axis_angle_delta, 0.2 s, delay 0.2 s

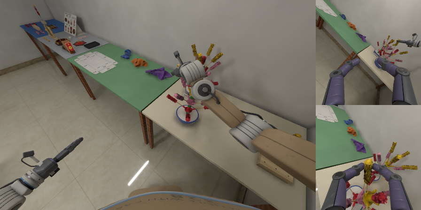R 648 -181 414, 88 -7 -46, 16 -88 45, 14, tips 0 -16 145, 0 15 146. L 347 314 273, 83 -53 -16, -28 -65 71, 41, tips 0 29 146, 0 -29 147. Base. Head -6 49. Camera 92 -6 765, 66 -7 -75, -10 -99 0

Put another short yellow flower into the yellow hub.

right position: -0.3 -0.9 -1.7; gripper: 0.0; thumb: 0.0 0.6 -0.2; index: 0.0 -1.0 -0.4
left position: 0.0 0.0 0.0; gripper: 4.1; index: 0.0 0.0 0.0
base: 0.0 0.0 0.0
head: -0.1 0.1
